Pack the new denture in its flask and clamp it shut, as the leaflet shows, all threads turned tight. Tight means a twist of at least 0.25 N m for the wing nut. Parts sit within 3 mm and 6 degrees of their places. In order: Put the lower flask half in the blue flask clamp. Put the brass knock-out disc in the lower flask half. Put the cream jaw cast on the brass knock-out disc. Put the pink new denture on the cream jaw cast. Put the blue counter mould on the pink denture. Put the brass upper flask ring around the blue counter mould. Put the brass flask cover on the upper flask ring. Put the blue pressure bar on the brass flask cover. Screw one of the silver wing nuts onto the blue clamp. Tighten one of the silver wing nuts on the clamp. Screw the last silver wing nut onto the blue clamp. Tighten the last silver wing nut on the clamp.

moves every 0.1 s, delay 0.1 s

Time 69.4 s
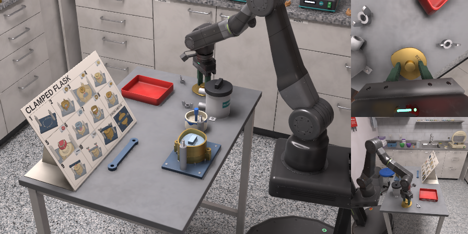C533 R532760704500600500456500590048e578644648

hold
hold
hold
R501487499500501500500
R499476498500503500500
R494471493500509500500
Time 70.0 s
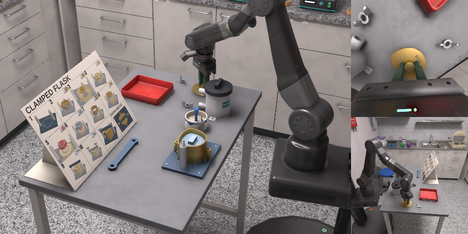C533 R532758704500600500456500590027e579643647

R488471488500515500500
R484471485500517500500
R483472483500518500500
R482472482500519500500
R482473483500519500500
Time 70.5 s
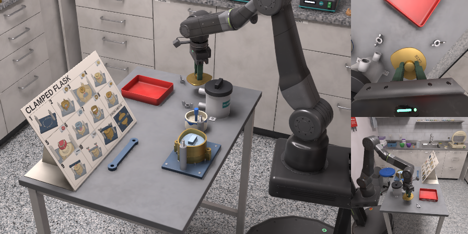C533 R526743698500600500481500598027e582640640

R482473483500518500500
R482473483500518501500
R482473482500519501500
R483474482500519500500
R484474481500518500500
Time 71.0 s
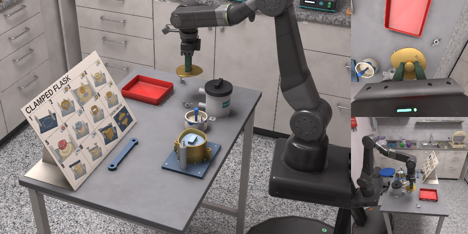C533 R515729689500600500517500599027e583638635

R485474479500518500500
R487474478500519500500
R488475477500519500500
R490475475500518501500
R492476474500518501500
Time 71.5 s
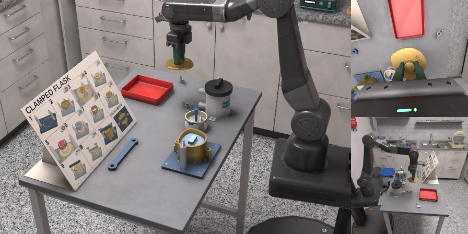C533 R507716678501600500550499586027e584637629

R495477472500519500500
R497478471499519500500
R500479470499518500500
R503480470500518500500
R505482469500519500500
